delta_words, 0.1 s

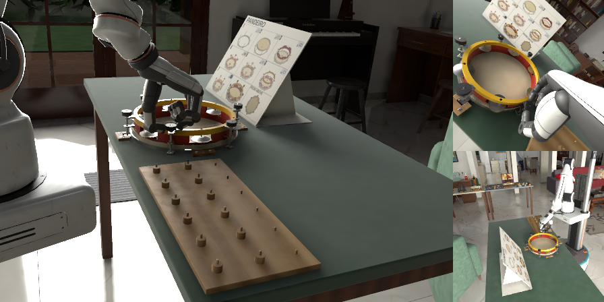R -106 370 994, 0 100 0, 82 0 58, 14, tips 24 41 155, 25 91 157, 9 62 105, -14 57 93, -30 55 84. Base. Camera 426, 2 38 92, 100 -6 0

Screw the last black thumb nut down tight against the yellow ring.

R right 0 tipaway 0 close 7t500505500i501495500m500500500r500500500l500500500 B500500500
